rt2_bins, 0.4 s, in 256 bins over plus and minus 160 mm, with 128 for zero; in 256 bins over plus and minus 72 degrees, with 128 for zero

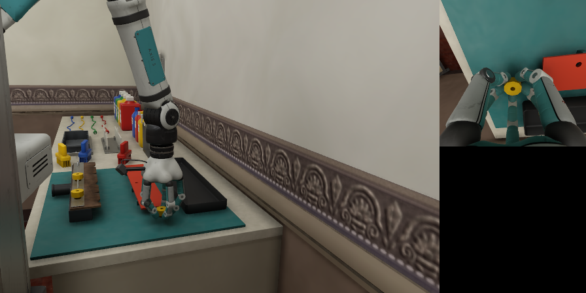R 337 -312 37, 0 1 -100, 66 -75 0, 23, tips 0 -19 146, 19 -6 147, 12 16 145, -12 16 146, -19 -6 146. Camera -502 -308 411, 96 -17 -23, -17 -99 3

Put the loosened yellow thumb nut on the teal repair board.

0 128 128 120 128 128 128 218 128 107 141 159 124 150 145 149 146 109 150 148 100 124 147
